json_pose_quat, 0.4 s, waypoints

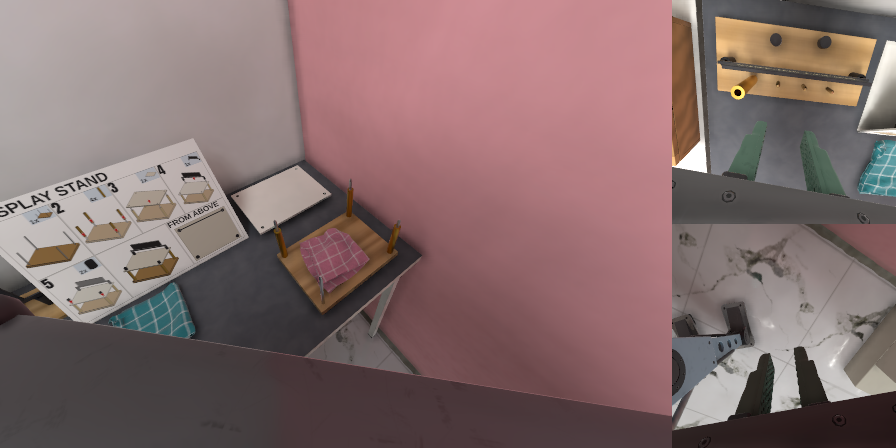R 64 -316 502, 0 -1 -100, -1 -100 1, 22. L 147 792 990, 1 -1 -100, 66 -75 1, 36. Base. Head 8 50. Camera 144 10 1390, 64 9 -77, 14 -99 0
{"right": {"position": [0.064, -0.316, 0.502], "rotation": [0.004, 1.000, -0.006, 0.000], "gripper": 0.022}, "left": {"position": [0.147, 0.792, 0.990], "rotation": [0.005, 0.936, 0.353, 0.003], "gripper": 0.036}, "base": [0.000, 0.000, 0.000], "head": [0.139, 0.872]}

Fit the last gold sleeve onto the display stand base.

{"right": {"position": [0.065, -0.316, 0.502]}, "left": {"position": [0.116, 0.848, 0.957], "rotation": [0.002, 0.936, 0.352, 0.003]}, "base": [0.000, 0.000, -0.001], "head": [0.131, 0.854]}
